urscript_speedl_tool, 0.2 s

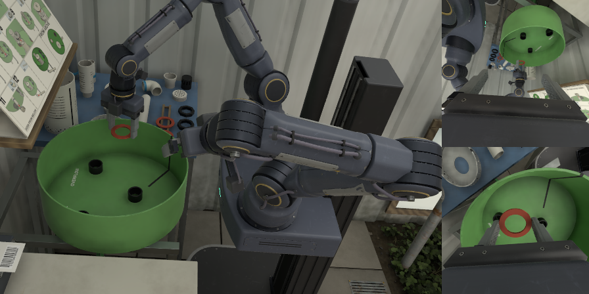R -177 811 1036, 0 100 1, 91 0 -41, 64. L 24 568 694, -27 73 63, -92 0 -39, 110. Base. Camera 1749, 8 63 77, 99 -13 0

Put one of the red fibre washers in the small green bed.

speedl(in_tool([-0.225, 0.025, 0.072, -0.02, -0.02, -0.11]), a=5) # right
rq_move(114) # right
speedl(in_tool([0.001, 0.002, 0.000, 0.00, 0.00, 0.00]), a=5) # left
rq_move(0) # left
set_base([0.000, 0.000, 0.00])
